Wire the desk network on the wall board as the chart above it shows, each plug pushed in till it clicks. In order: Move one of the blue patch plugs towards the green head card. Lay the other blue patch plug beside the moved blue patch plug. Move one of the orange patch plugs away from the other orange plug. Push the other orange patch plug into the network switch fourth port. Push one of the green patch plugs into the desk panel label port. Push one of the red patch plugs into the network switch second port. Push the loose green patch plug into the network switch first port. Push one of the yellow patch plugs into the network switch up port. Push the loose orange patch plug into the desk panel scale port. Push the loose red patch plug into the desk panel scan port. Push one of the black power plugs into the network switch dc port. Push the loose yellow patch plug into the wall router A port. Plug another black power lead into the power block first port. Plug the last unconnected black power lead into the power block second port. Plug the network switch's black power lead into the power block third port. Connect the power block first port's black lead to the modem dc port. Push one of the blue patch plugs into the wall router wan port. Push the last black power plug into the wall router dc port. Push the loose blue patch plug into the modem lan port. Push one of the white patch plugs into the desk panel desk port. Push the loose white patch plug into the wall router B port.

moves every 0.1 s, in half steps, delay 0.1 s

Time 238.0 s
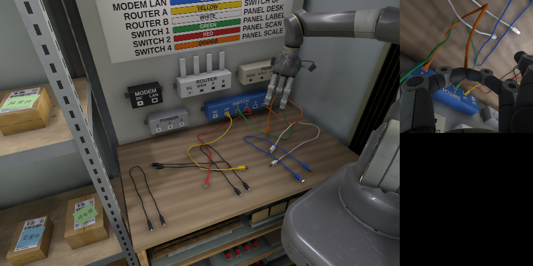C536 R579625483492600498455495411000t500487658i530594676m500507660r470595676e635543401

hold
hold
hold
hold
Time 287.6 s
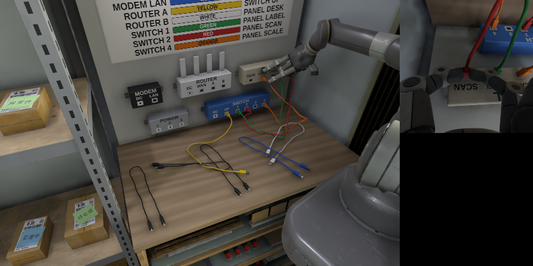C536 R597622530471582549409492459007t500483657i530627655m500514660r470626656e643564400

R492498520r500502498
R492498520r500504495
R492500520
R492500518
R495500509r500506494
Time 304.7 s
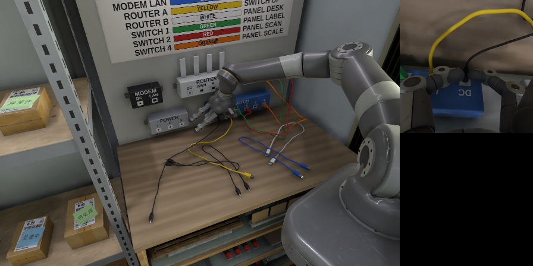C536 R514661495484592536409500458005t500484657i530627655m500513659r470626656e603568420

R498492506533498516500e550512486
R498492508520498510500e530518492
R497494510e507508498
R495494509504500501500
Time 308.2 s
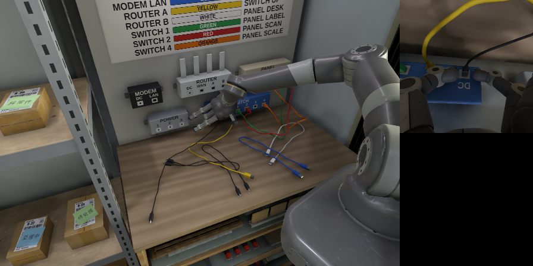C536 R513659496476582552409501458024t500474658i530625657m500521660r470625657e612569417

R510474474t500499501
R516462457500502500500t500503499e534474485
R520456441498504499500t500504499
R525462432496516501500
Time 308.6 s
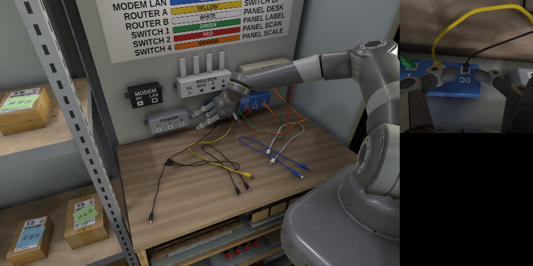C536 R516653491476582553409500458025t500473659i530625657m500521660r470625657e617565415

R527476427492532500500
R523490426490550499500e480470502
R520504429485568500500e456482513
R518514430483578501500e446490519
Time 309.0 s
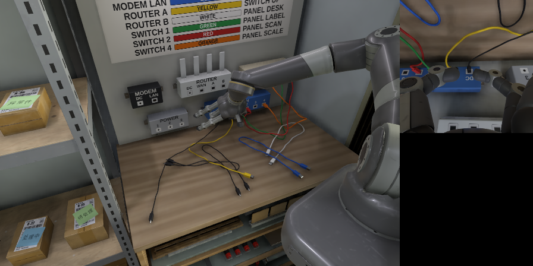C536 R522648475488584553402498481022t500476658i530625657m500521660r470625657e620556413

R520516431482580503500e444496518
R522514429484582505500e455506515
R522512429486582506500e469518513
R520514429487582508500e484526510
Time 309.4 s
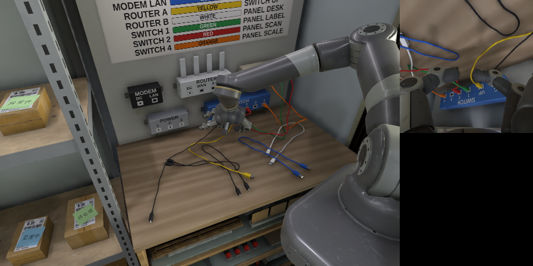C536 R528651459514590541409495541022t500476658i530625657m500521660r470624657e610556416

R522514429488582511500e503534505
R523514427490582513500e516542501
R523516427493582515500e530552497
R522518429495580515500e536560492
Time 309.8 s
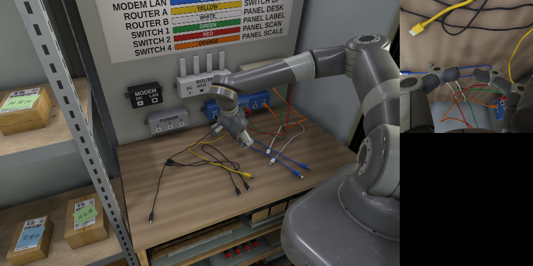C536 R533654443524595521451494587022t500476658i530625657m500521660r470624657e611563417

R522522429498580514500e546566487
R523524434500576513500e548568481
R519522439502568513500e545572476
R516518450503554509500
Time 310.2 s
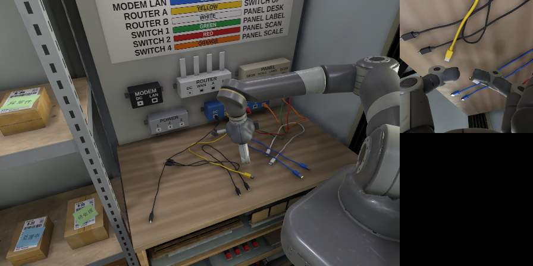C536 R538658427521598506511492599022t500476658i530625657m500521660r470624657e621578414

R511516466502538507500
R504510480501522503500
hold
R501500498
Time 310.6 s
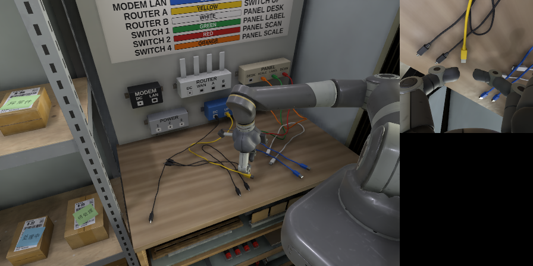C536 R540661419516599502542491590022t500476658i530625657m500521660r470624657e627587410

hold
hold
R495512503
R490526505
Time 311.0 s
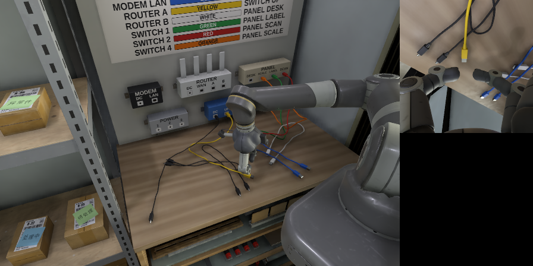C536 R540662418516599502542491590022t500476658i530625657m500521660r470624657e627587410

R485542508499500502500
R484554510e484514505
R487550507
R495538503500500500500
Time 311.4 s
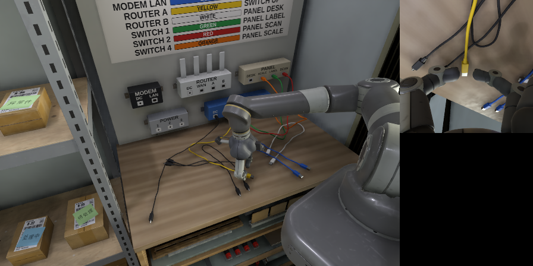C536 R537672420516599502542492590022t500476658i530625657m500521660r470624657e624590411

R498524499
R501512503
R505506510
R510504522
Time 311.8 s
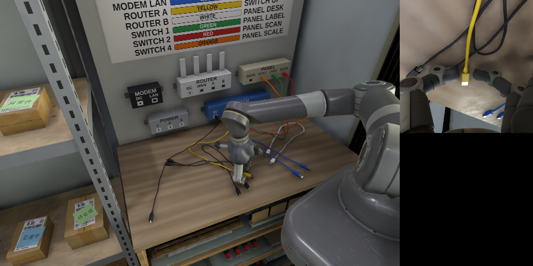C536 R537676421516599501542492590021t500477658i530625657m500521660r470624657e623593411

R513502527
R513502527
R509502518
hold
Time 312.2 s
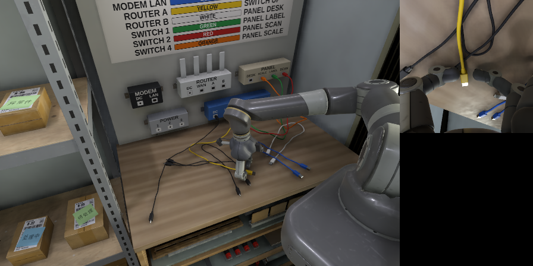C536 R539676425516599501542492590022t500476657i530625657m500521660r470624657e624592411

R500504500t500501501
R497504495
R497506495
hold
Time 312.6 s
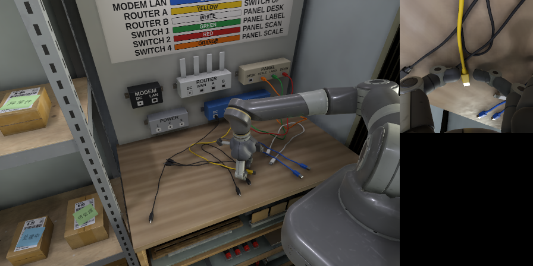C536 R539677425516599501542492590019t500478657i530625657m500521660r470624657e624592411

R500506500
Rt500497502
hold
Rt500496503
Rt500501502m500496500
R500502500t500502502m500495500
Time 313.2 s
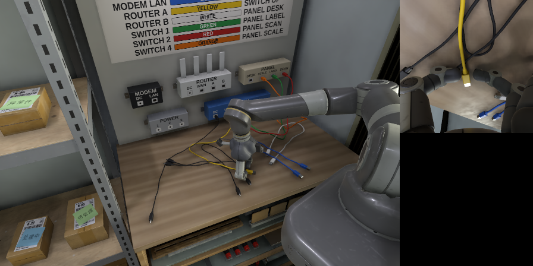C536 R539677425516599501542492590019t500479656i530625657m500521660r470624657e624592411

R500500500t500503501
Rt500503501m500495500
R501500503t500503501m500495500
Rt500499501m500499500
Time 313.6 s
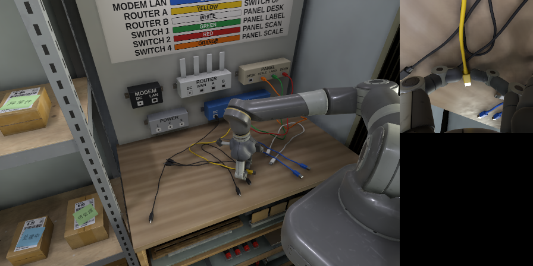C536 R539677425516599501542492590012t500481657i530625657m500517660r470624657e624592411

Rt500507496i500497502m500487493r500498502
R501494503t500515491i500494505m500475484r500495505
R500484500t500520487i500493506m500469477r500491507e504496499
R500464500t500520488i500492506m500469478r500491507e504484501
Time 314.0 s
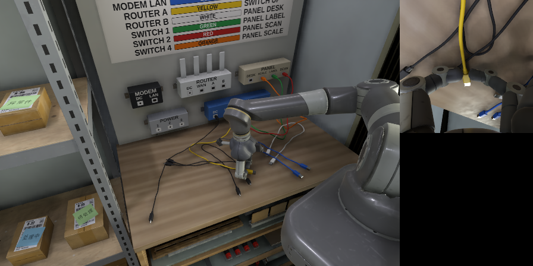C536 R539676425516599501542492590008t500482657i530622659m500514659r470623659e624591411

R500452500i500492506r500492506e503474503
R500456500t500520487i500492506r500492505
R500468500i500492505m500469477r500492505
R500482500i500492505r500492505
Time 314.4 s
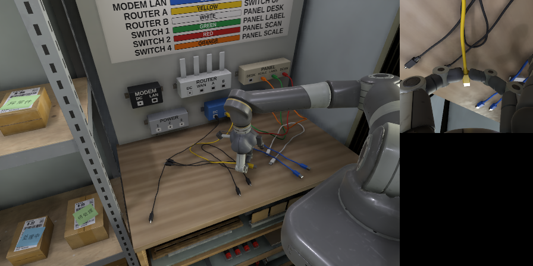C536 R539667425516599502542492590007t500483657i530613666m500514660r470612667e625587411

Ri500492505r500492505
Ri500492505r500492505
Ri500492504r500493503
Ri500509494r500509494
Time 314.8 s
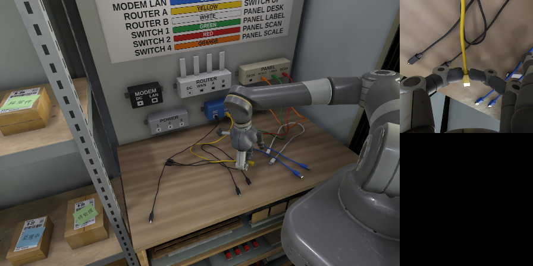C536 R539665425516599502542492590007t500483657i530603673m500514660r470602673e625585412

Ri500519488r500519488
Ri500519488r500519488
Ri500517487r500517486
hold
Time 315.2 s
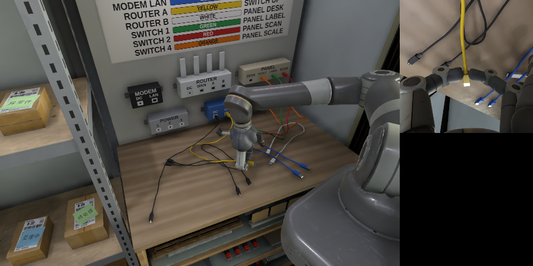C536 R539665425516599502542492590007t500483657i530617664m500514660r470616664e625585412

hold
hold
hold
hold
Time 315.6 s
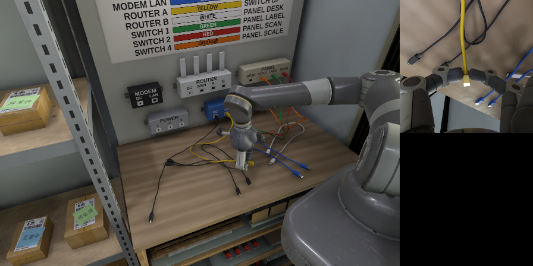C536 R539665425516599502542492590007t500483657i530625657m500514660r470626655e625585412

hold
R498506506
R496516513
R492528518
R491538522497500501500
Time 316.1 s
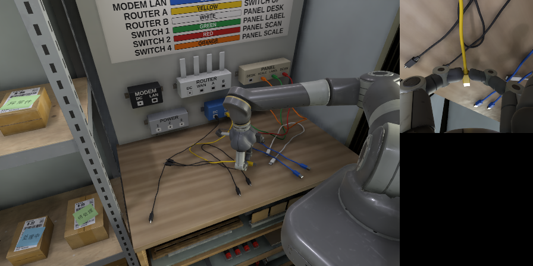C536 R538667427516599502542492590007t500483657i530625657m500514660r470626655e624586412

R495538515e490532499
R498532508e497526497
R499520504
R499510502
